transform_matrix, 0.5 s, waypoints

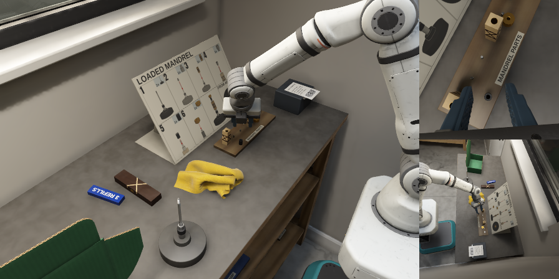R 577 -24 98, 14 -41 -90, -90 -42 5, 40. Camera 190 775 752, 42 -65 -63, -84 -54 0
matrix: 0.402 -0.904 0.142 0.577 -0.805 -0.423 -0.415 -0.024 0.435 0.053 -0.899 0.098; gripper: 0.040

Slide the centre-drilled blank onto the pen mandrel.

matrix: 0.074 -0.996 0.048 0.607 -0.822 -0.089 -0.563 -0.131 0.565 0.002 -0.825 0.092
